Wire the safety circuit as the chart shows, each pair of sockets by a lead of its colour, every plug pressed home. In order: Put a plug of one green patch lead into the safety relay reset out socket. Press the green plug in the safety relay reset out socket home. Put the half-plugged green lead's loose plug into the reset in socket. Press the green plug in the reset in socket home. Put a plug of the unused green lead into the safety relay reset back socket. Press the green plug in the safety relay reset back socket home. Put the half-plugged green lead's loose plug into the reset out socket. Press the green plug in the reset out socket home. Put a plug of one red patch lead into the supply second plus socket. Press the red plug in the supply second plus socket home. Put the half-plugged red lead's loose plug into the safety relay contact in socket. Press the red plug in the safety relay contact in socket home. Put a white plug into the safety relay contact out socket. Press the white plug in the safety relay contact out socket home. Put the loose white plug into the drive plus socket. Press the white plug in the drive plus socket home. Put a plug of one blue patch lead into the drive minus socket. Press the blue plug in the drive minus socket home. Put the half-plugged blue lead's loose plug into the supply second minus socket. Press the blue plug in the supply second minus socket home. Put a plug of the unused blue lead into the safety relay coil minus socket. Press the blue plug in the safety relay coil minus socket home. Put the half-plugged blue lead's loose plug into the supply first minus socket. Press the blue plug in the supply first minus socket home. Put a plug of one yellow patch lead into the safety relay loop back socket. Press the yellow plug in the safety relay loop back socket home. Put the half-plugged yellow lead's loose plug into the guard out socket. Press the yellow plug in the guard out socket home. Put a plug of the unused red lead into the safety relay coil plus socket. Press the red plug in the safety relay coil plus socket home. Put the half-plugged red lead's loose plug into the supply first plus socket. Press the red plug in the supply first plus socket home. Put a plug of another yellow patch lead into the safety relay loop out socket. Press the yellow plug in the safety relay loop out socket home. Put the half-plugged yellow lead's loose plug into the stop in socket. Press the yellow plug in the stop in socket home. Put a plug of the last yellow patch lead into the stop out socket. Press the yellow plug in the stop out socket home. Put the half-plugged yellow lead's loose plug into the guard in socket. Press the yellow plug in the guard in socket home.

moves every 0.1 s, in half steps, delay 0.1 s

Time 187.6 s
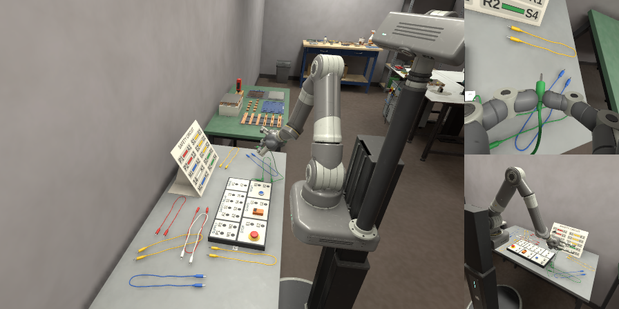C530 R546689599452567556531453583004t500483658i530620661m500511661r470626655e590559510

R491402484511470480500e479462413
R490400486511470480500e486470415
R490400486512470483500
R492400485512470483500
R491402482510470482500
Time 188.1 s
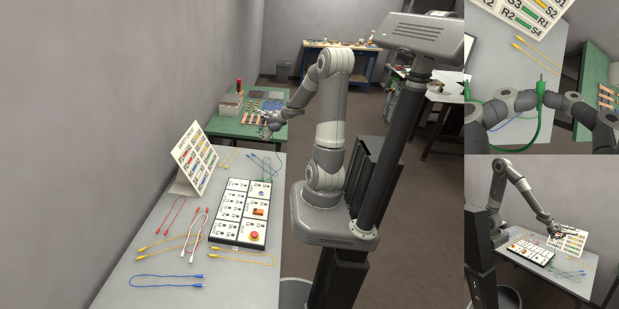C530 R543662595449570550498440580004t500483658i530620661m500511661r470626655e587549485

R491400484512468483500
R490400486512468483500
R490400486512468483500
R492400487512468483500
R492400487511468485500
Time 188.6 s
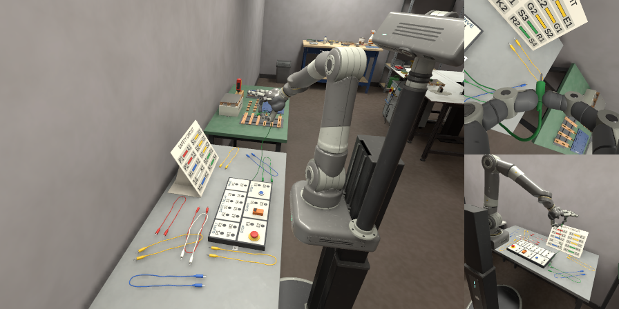C530 R541634590448573544465434567004t500483658i530620661m500511661r470626655e589546469

R493400489513468487500
R493400489513468487500
R492400491510472489500
R494400494510476491500
R496400494509478492500
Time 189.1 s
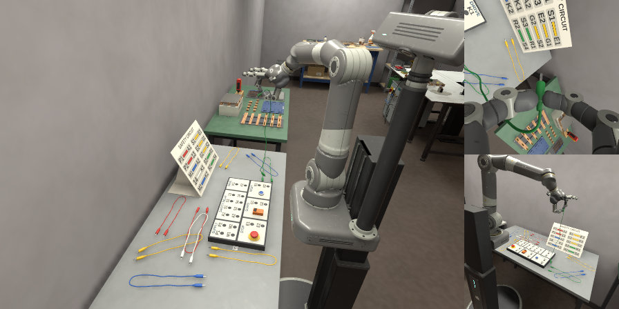C530 R539603586446576537437435542004t500483658i530620661m500511661r470626655e589546463

R496400499509478492500
R496404518509478492500
R495412539509478492500
R495422551508478494500
R495432551508478494500
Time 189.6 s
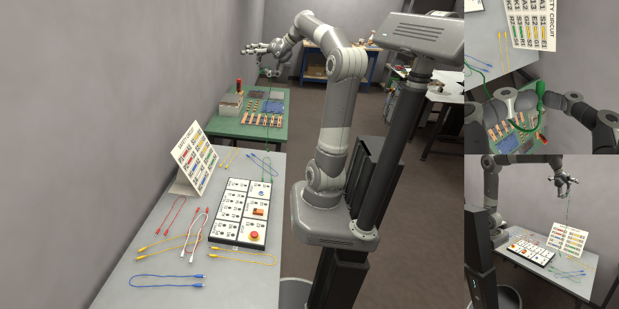C530 R539578589445577533426437524004t500483658i530620661m500511661r470626655e588546471

R494444549510478495500
R494458549510480495500
R494478551510480495500e501524578
R495496551510478495500
R498514550510478495500
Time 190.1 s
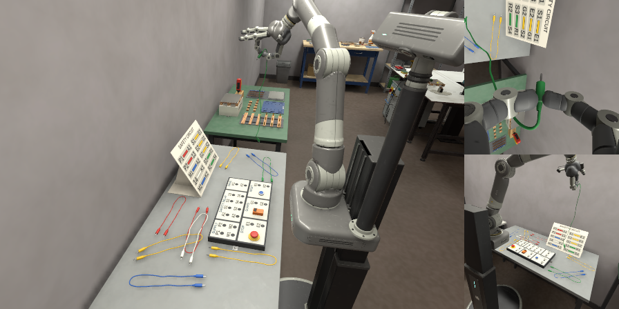C530 R537565602444578528419441502004t500483658i530620661m500511661r470626655e586551494

R494532549510478495500
R492550548510478495500
R495566547512478496500
R497576547511480497500
R497582541509480497500
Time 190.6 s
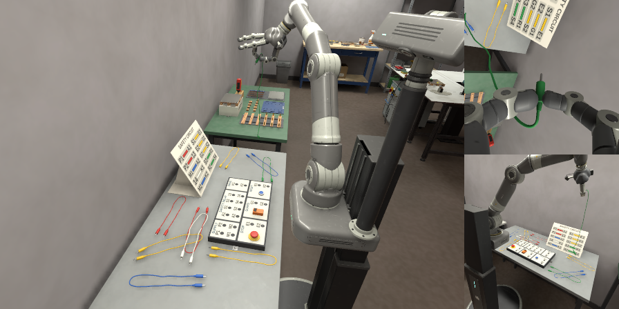C530 R536575616443579523418447478004t500483658i530620661m500511661r470626655e585558509

R494588513510480495500
R490592480512480496500
R486588453512480496500
R485586444510478495500e505472449
R483588444510478495500e507476454
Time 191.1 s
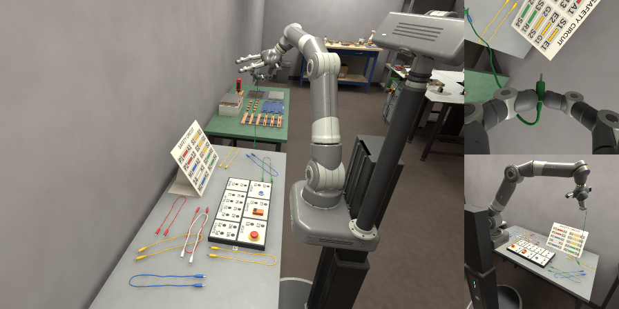C530 R533600616441578519423453457004t500483658i530620661m500511661r470626655e585557506

R483588444510478495500
R481582437510478495500
R481580432509478497500
R480580434511478497500
R480580434511478497500
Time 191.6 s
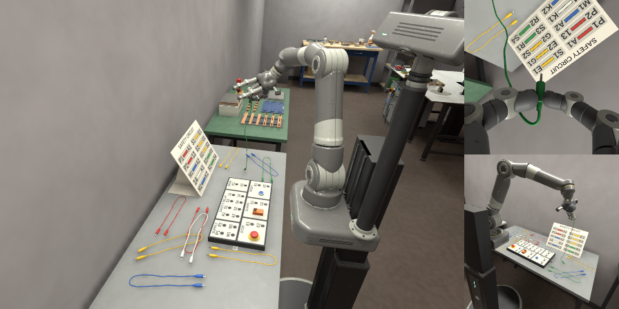C530 R528624599440579514433461437004t500483658i530620661m500511661r470626655e585551494

R481578432509478497500
R479576432509478497500
R479578432509478497500
R479576432511478497500
R479576432511478497500
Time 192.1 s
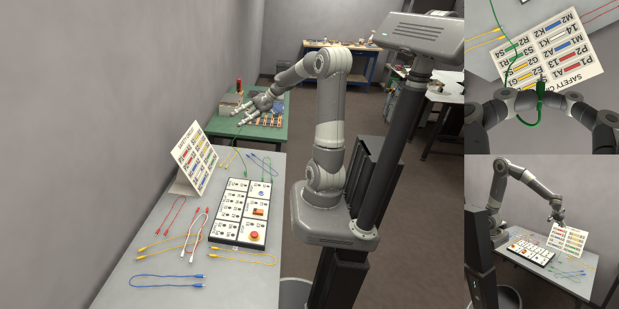C530 R522647580439579510448470420004t500483658i530620661m500511661r470626655e585549487

R479576430509476499500
R479576432509476499500
R479578432511478499500
R479578432511478499500
R479578432511478499500e496508524
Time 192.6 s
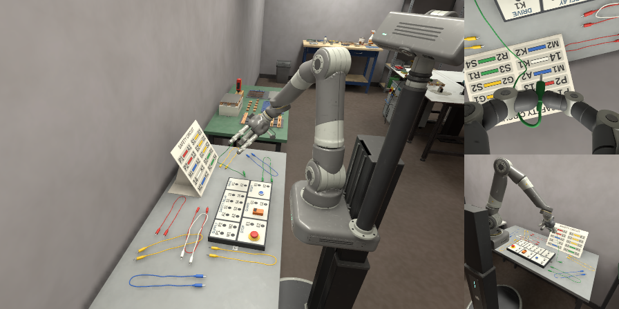C530 R516668561438579505466479408004t500483658i530620661m500511661r470626655e583549487

R480580434513478500500e497512533
R481582437513478500500
R481582439511478499500
R482584439510478501500
R485586444510478501500
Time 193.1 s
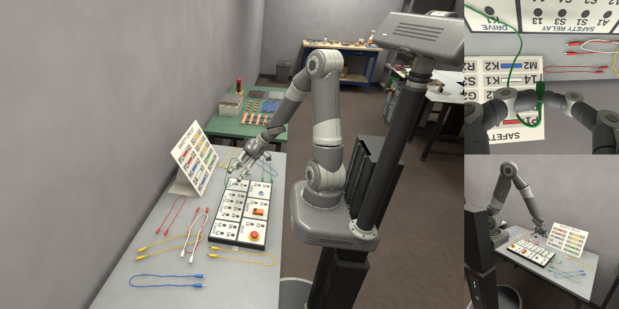C530 R511691543438578500487490401004t500483658i530620661m500511661r470626655e581553498

R486588453512478502500e461544573
R487588462512478502500
R492588474512478502500
R497574489510484501500
R499556496506492500500
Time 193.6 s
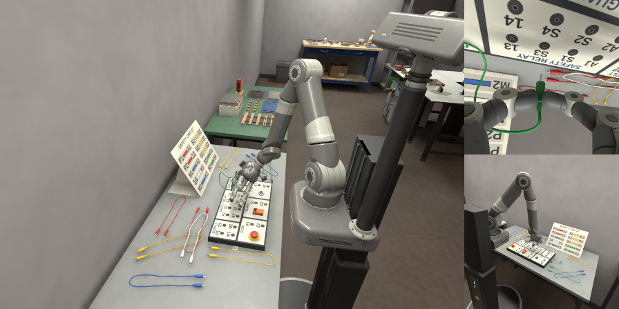C530 R507718530437577495509501400004t500483658i530620661m500511661r470626655e569570522

R501534498
R500512500500498500500
hold
hold
hold
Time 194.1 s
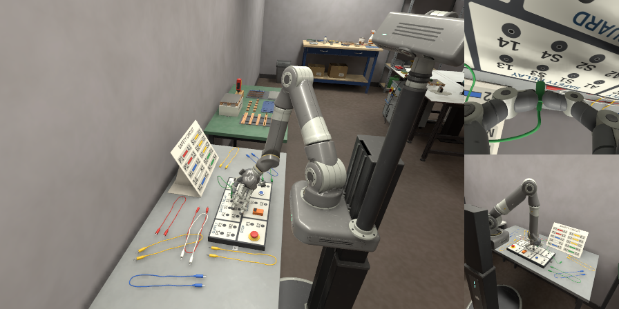C530 R507724530437577494512503401004t500483658i530620661m500511661r470626655e567574526

R501502498498500499500
R501506498496500499500
R500508500
R500510500
R500512500
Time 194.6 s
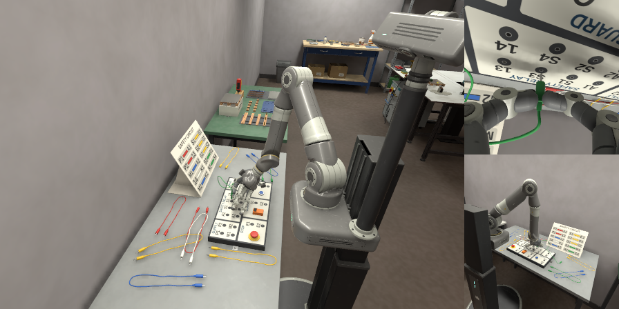C530 R507726530437578493512501401004t500483658i530620661m500511661r470626655e567575527

R500510500
R500510500
R500508500
R500506500
hold
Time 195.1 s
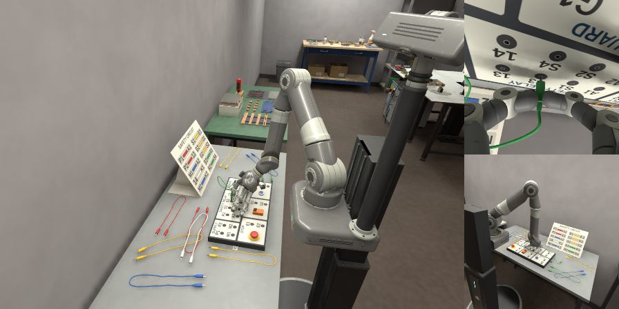C530 R507728530437577493512501401004t500483658i530620661m500511661r470626655e566577529

hold
hold
R500506500
R500508500
hold
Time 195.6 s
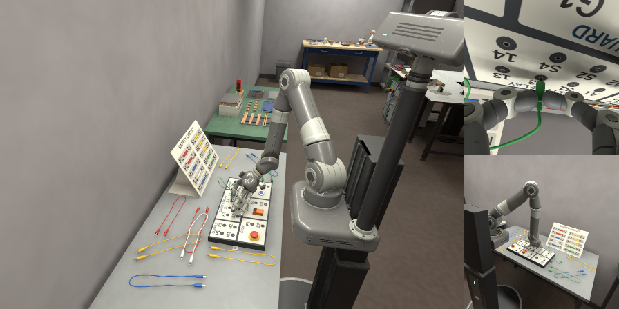C530 R507729530437577493512501401004t500483658i530620661m500511661r470626655e566578529

hold
Rt500506497i500503497m500490494
Rt500500501i500499500m500499500
Rt500498500i500499500m500501500
Rt500497500i500501499m500503500
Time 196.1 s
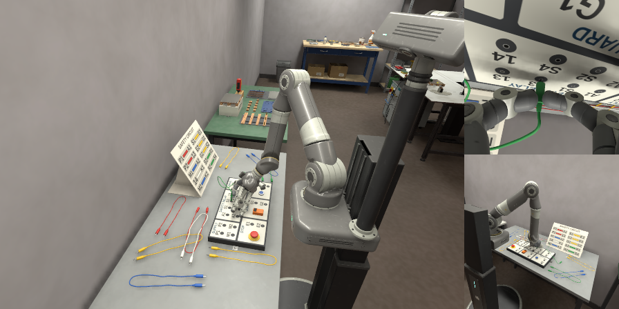C530 R507729530437577493512501401005t500483659i530619662m500511661r470626655e565578529

Rt500495499m500505500
Rt500494500i500500501m500508500
Rt500498500r500499501
Ri500501499m500504499
Ri500505495m500501499
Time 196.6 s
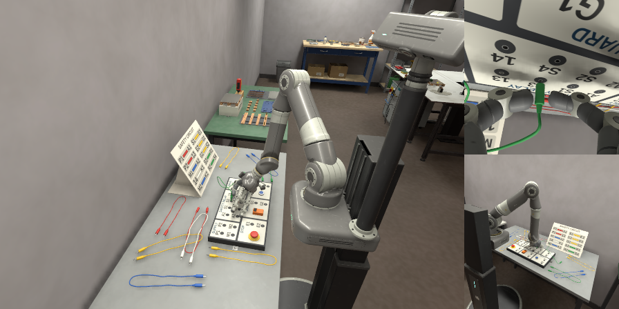C530 R507729530437578493512500401018t500478658i530619662m500519661r470625656e565578530

Ri500507494
R498498499501498492500i500507493r500500501
R496492499503498478500i500503498
R493488496504498470500i500498502
R493490496503500467500
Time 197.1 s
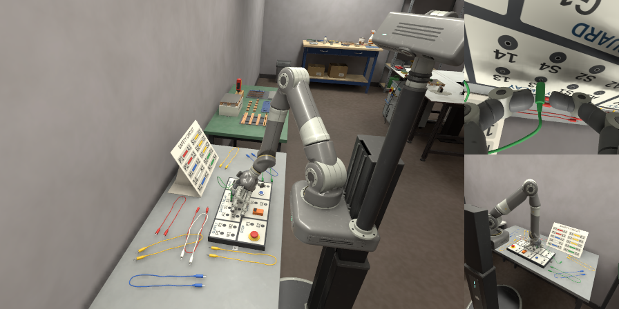C530 R507729530446584493513500401017t500479658i530625656m500519660r470626656e563575526

R496490501505500468500e475472456
R497492503504498474500e467478455
R496494501503500478500e455486453
R494496498503500480500
R496496499503500480500
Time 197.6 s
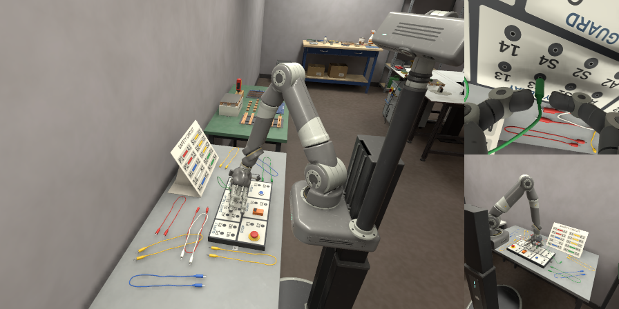C530 R506726529470595496514500401017t500479658i530625657m500519660r470625657e551568510

R496496499503500480500e436496432
R497496497503500480500
R498496499504500482500
R498498499502500488500
hold
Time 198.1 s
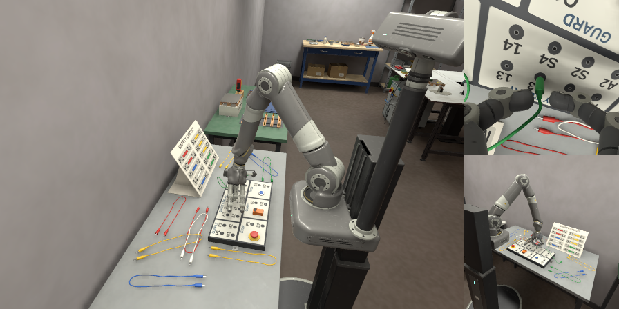C530 R505725529485599498515500401017t500479658i530625657m500519660r470625657e539567496

R502500501501500498500
hold
hold
Rt500504500m500497500
Rt500505500m500495500
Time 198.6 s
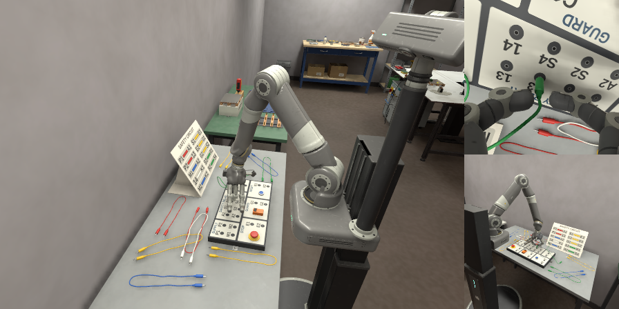C530 R505725529486599498515500401017t500479658i530625657m500519660r470625657e537568494

Rt500505500m500495500
Rt500504500m500495500
Rt500504500m500495500
Rt500504500m500495500
Rt500504500m500495500
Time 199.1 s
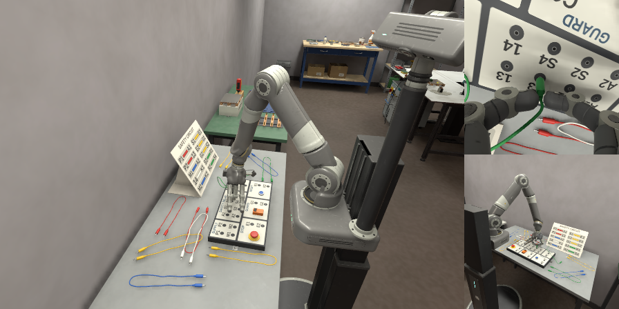C530 R506725529486599498515500401003t500485658i530625657m500512660r470625657e537568494

Rt500500499m500499499
Rt500508495i500498502m500487492r500498502
Rt500512492i500495504m500480487r500495504
Rt500510494i500494505m500484491r500494505
R500506500i500495504r500495504
R500514500t500511494i500493505m500483490r500494505
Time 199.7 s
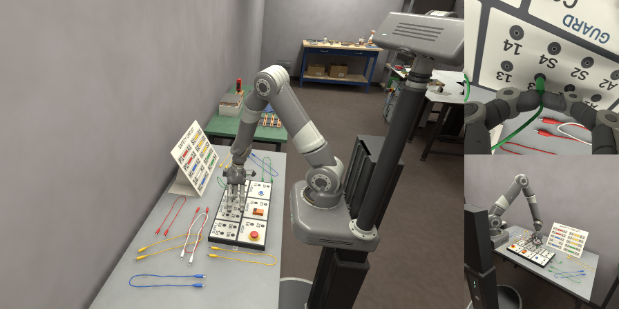C530 R506725529486599498515500401000t500486658i530620661m500510660r470619661e537568494

R502520501t500511493m500482489r500494505e499512523
R500526500i500494504
R501530498t500512493i500494504m500481488r500499500
R501530498
R501530498t500513494i500496503m500479489r500501499
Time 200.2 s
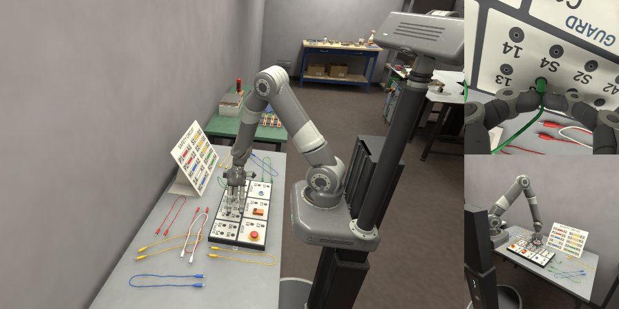C530 R506728530486599499514501401001t500486656i530611668m500511659r470613666e537569497

Rm500478489r500495503
R499526496
Rt500514494i500498501m500476488r500494504
Rr500496502
R501514498t500509496i500503498m500483492r500501499
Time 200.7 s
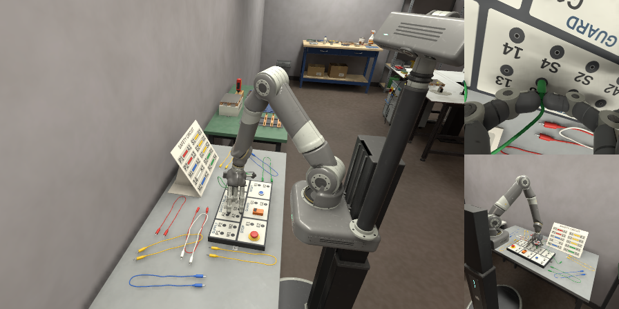C530 R506728530486599499514501401002t500486655i530607670m500512658r470608669e536570497

R501504498500500500500t500499500i500512492m500497498r500511493
R500502500t500491502i500516489m500509501r500514490
R500498500t500489502i500514489m500511502r500513489
R500472500t500490502m500512502r500506495
R501442503501502503500t500495501m500505501r500505496
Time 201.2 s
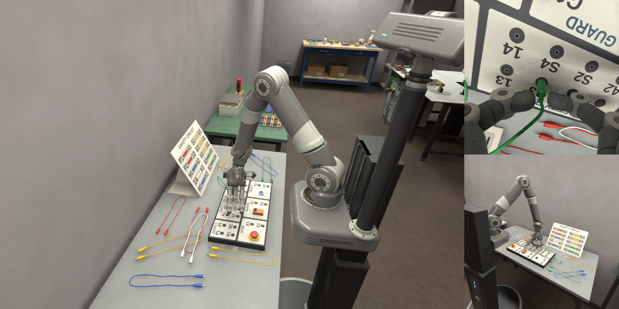C530 R506727530486599499514501401017t500479657i530622660m500519659r470618662e537569497

R511432518501512509500t500499500r500505496
R520440541501522517500r500504497
R528458562501526523500e566476524
R531472572500526525500
R534482575498526525500
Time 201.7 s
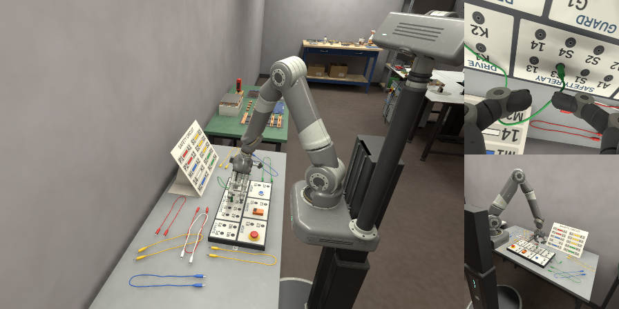C530 R510712540472596503497503400023t500476657i530623659m500522660r470624658e550560494

R535488577496526524500
R535494579496524524500
R533498577496524524500
R531500572496522524500
R528502562492522523500
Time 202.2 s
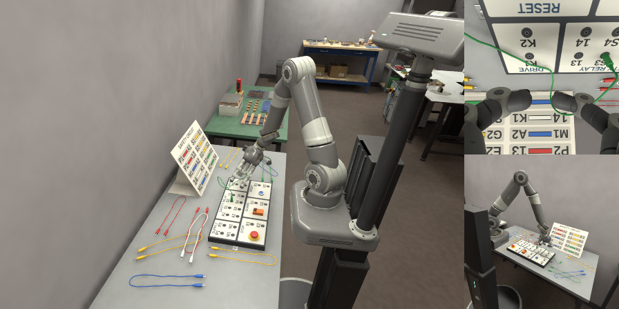C530 R519709562452588509473495404023t500476658i530623659m500522660r470625657e563562508

R517502537479542518500
R506502513462564513500
R499500497453574509500
R499500497450578511500
R500500500450578511500
